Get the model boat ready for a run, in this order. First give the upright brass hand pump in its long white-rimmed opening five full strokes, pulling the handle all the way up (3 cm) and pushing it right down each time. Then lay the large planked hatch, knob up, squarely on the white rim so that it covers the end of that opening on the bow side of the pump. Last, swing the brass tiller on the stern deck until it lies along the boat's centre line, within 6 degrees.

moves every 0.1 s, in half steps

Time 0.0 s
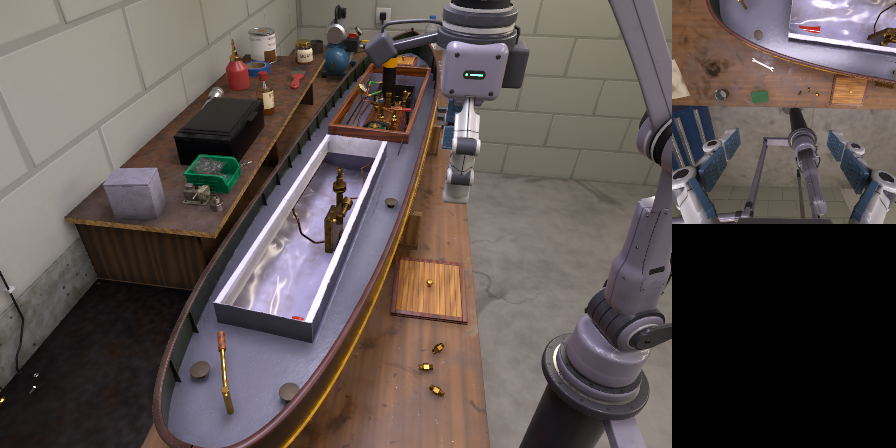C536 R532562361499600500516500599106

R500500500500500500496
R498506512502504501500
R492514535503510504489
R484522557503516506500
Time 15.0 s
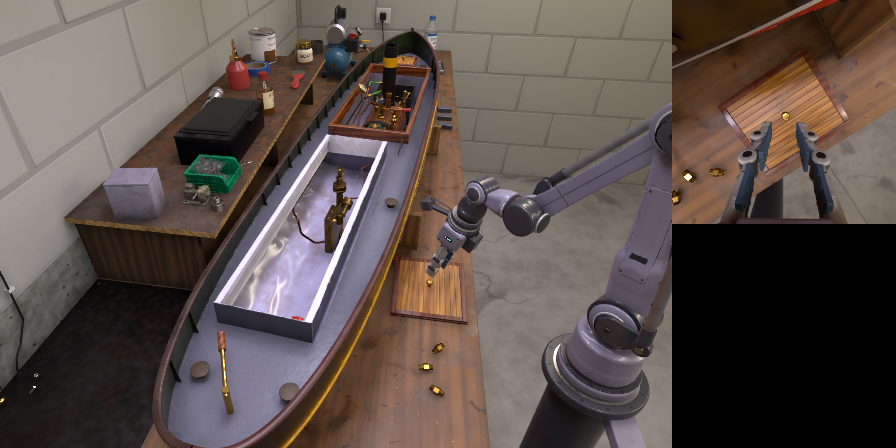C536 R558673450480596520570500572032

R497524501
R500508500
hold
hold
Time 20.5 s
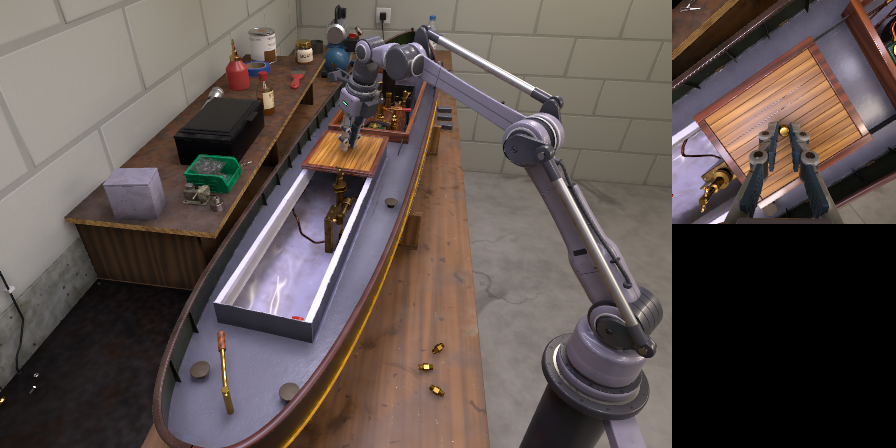C536 R508624506482596521576500564015

R500506500
R500504500
R500502500
hold
hold
R500498500
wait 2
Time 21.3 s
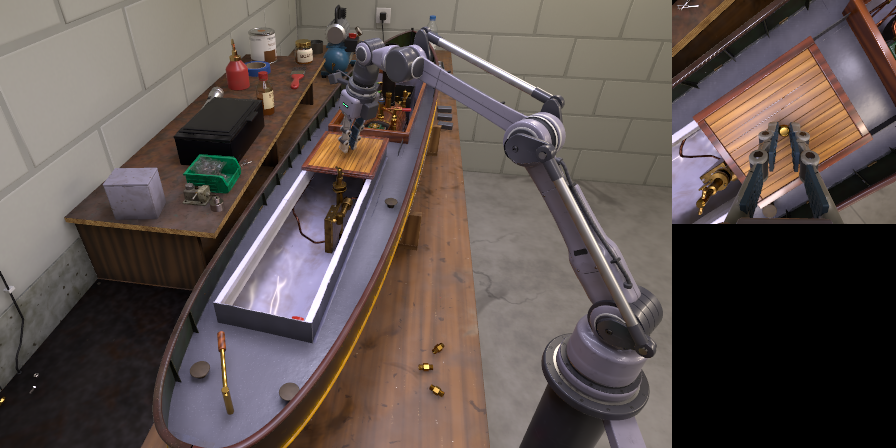C536 R508624506482596521576500564015

hold
R500500500500500500517
hold
hold
hold
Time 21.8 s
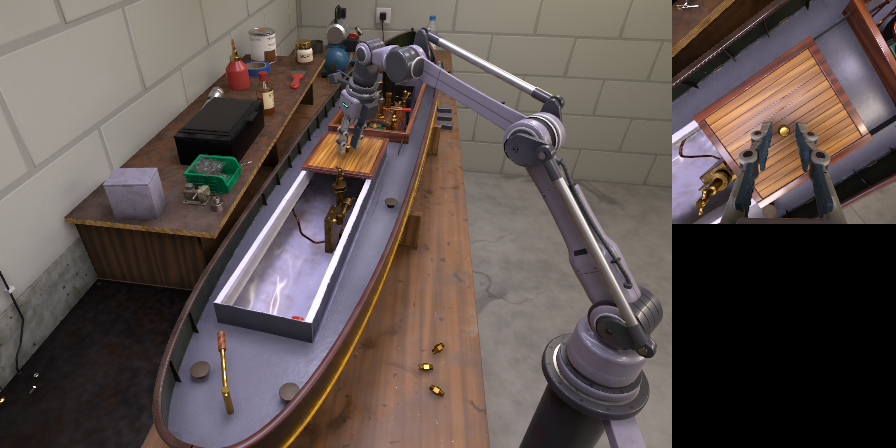C536 R508624506482596521576500564032

R501492498
R506472494
R508454477500502500500
R508444452497504501500
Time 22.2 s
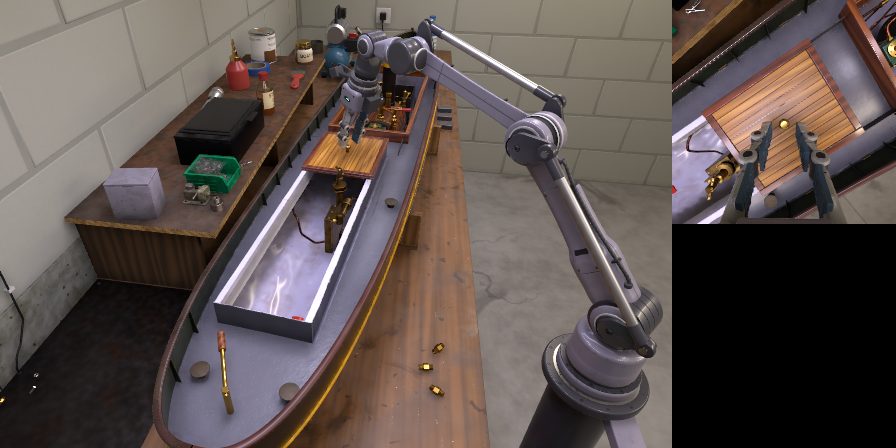C536 R509620504482596521577500564032

R504446427496504503500
R499462408494506503500
R491480397493508505500
R486488394491510504500
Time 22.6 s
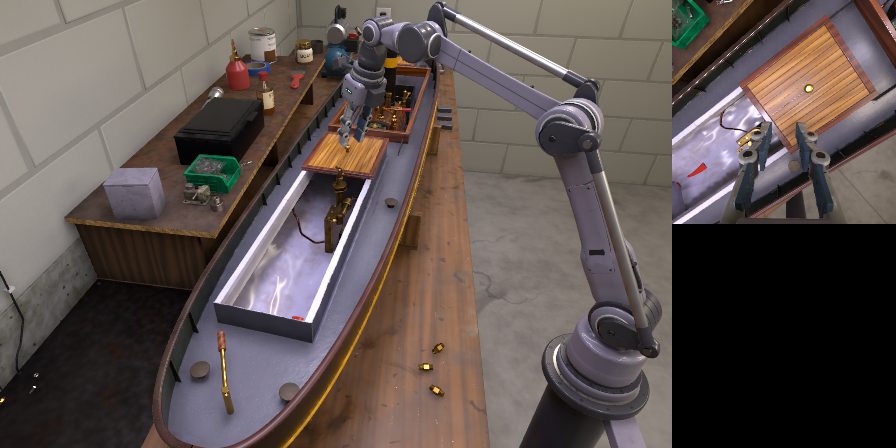C536 R509610484481596518580505560032

R479492394491510504500
R471496397491508504500
R464500400491508504500
R463502399491508504500
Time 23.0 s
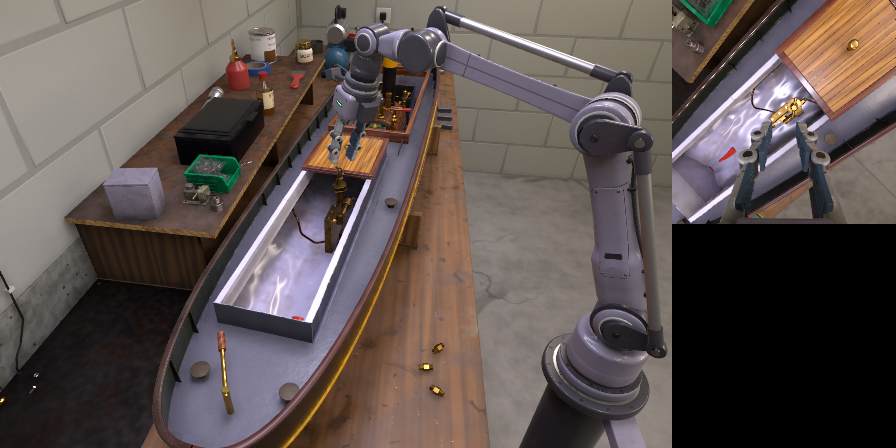C536 R503609462479597513583511554032

R463502399493508505500
R463502402493508505500
R463500402491508504500
R463500399491508504500
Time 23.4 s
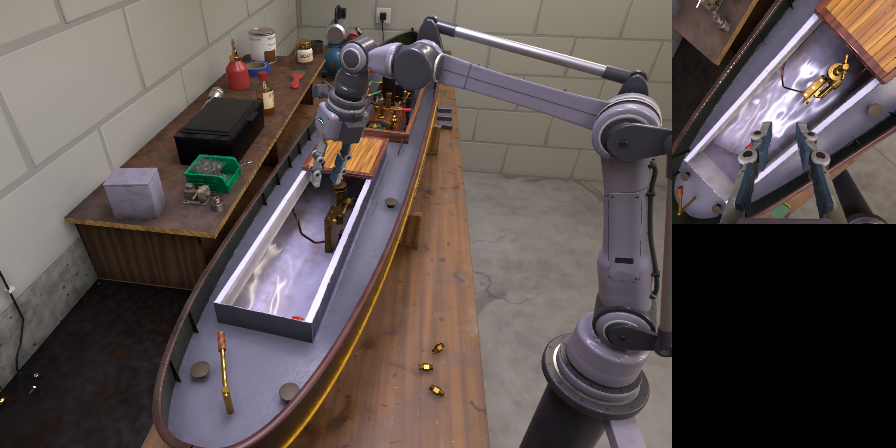C536 R495610440476597509586517548032

R463502399491510504500
R462502401490510506500
R462502401492508507500
R463502399493508505500
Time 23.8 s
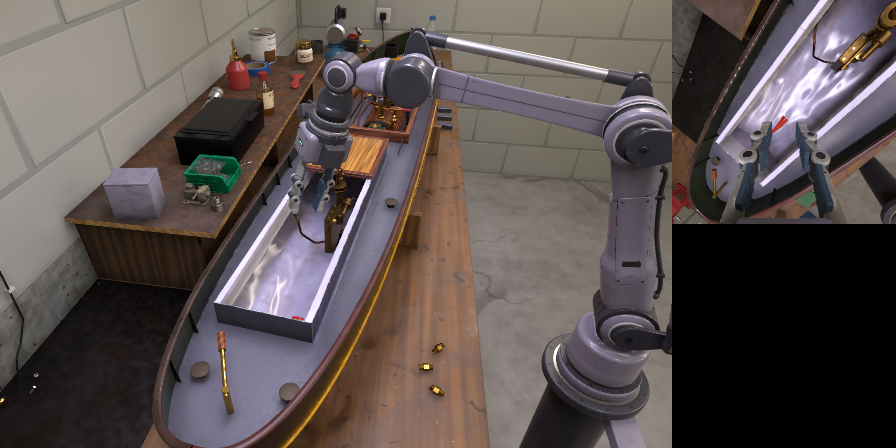C536 R486610417473596505589523540032

R463502399491508504500
R462502401491508504500
R463500402493508505500
R463500402493508505500
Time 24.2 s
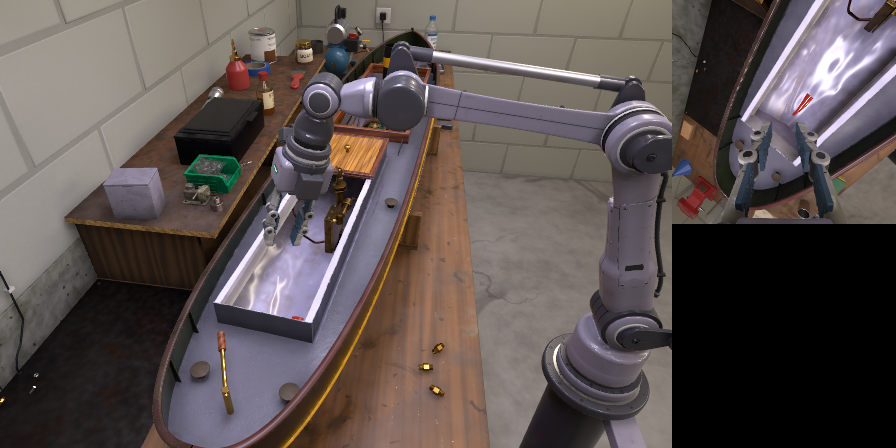C536 R478610395470595501590528533032

R462504401490508506500
R459510401490508506500
R460518404493508505500
R459528413
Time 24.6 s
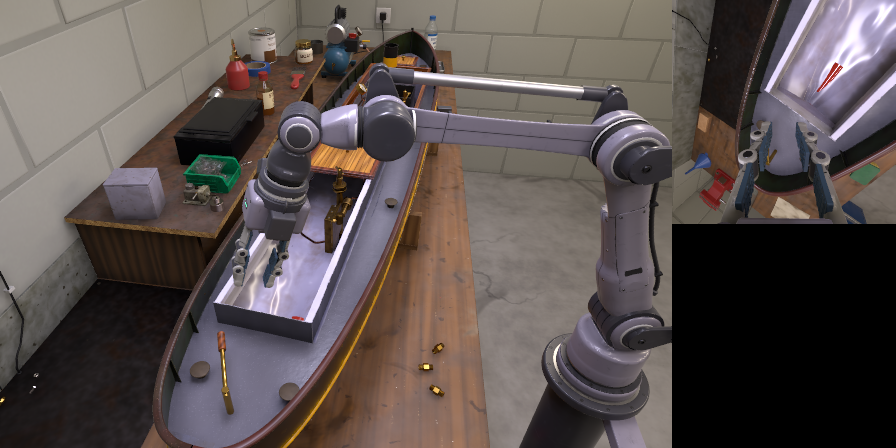C536 R470612373467594498591533525032

R463536427497502501500
R474534449
R483524470
R492510489
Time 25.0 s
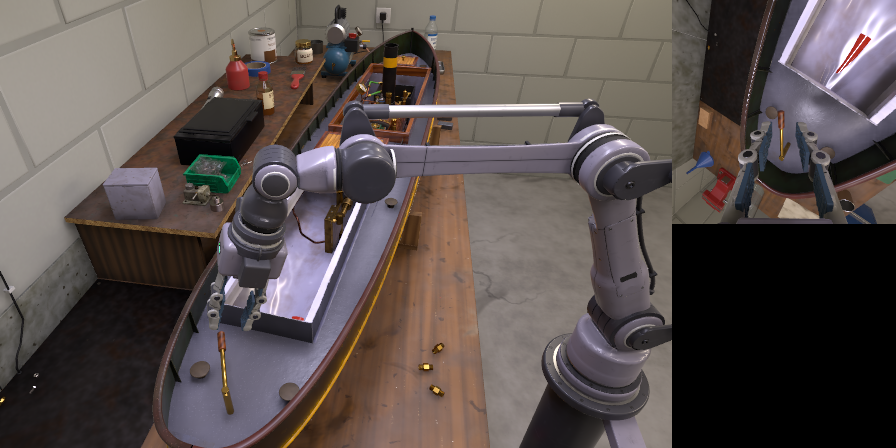C536 R464619361466594497591533524032

hold
R500500500
hold
R497506501
R491520500
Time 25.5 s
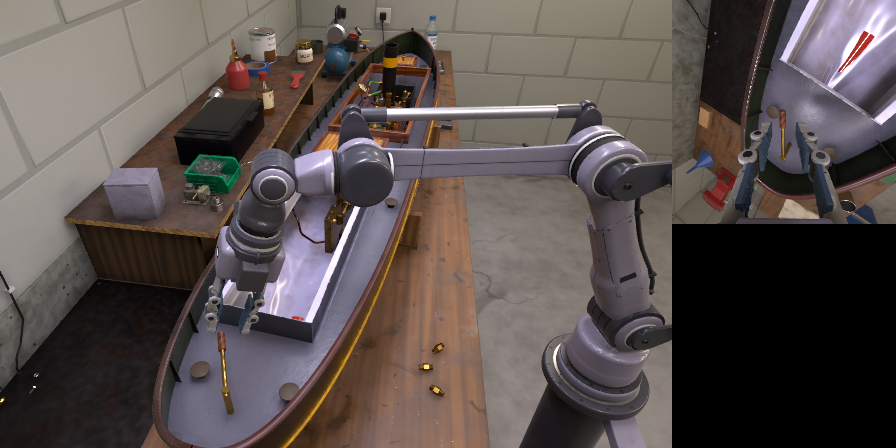C536 R463620361466594497591534524032

R486530501500500500497
R484534500
R487532499500500500495
R491524500
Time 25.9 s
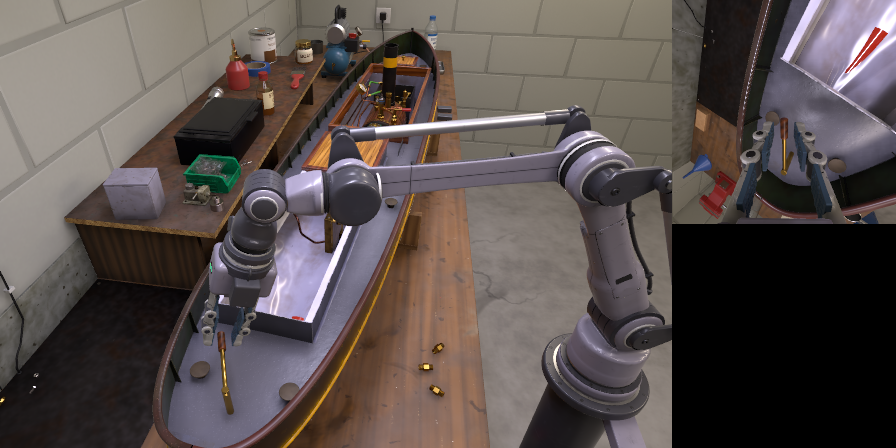C536 R460626361466594497591534524027

R496512500
R498504499
hold
R500500500500500500474
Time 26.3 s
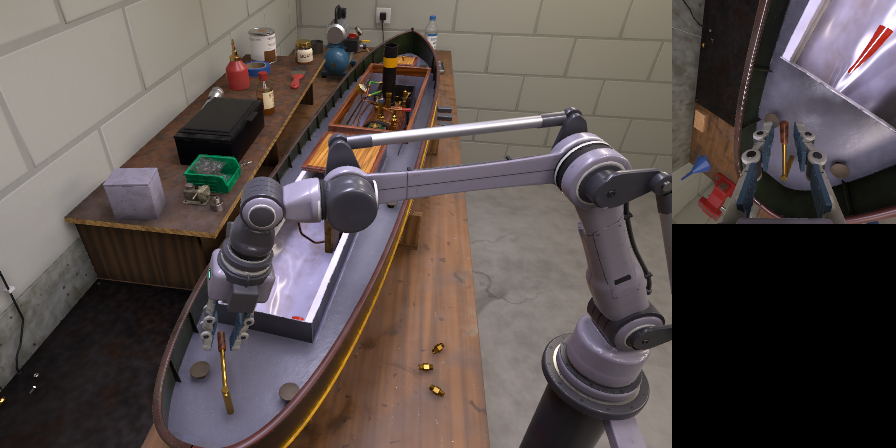C536 R459629361466594497591534524026

hold
hold
hold
hold
hold
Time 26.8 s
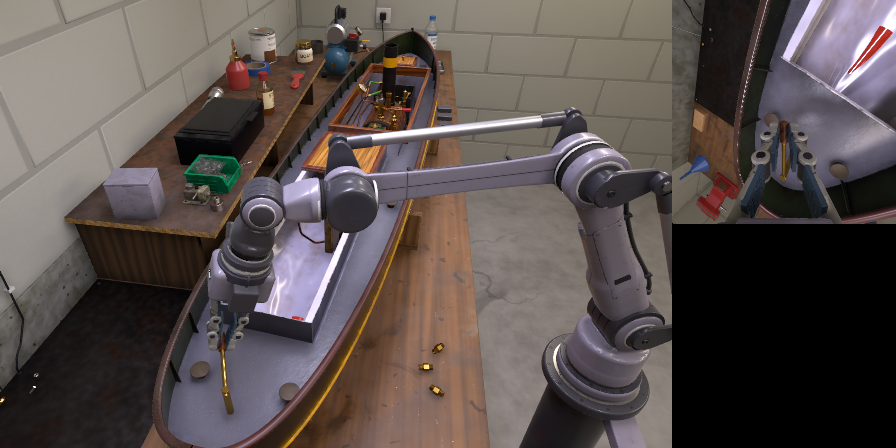C536 R460629361466594497591533525011

R504500500499510502500
R511500501499520502500
R519500504500530500500
R524500502500536500500
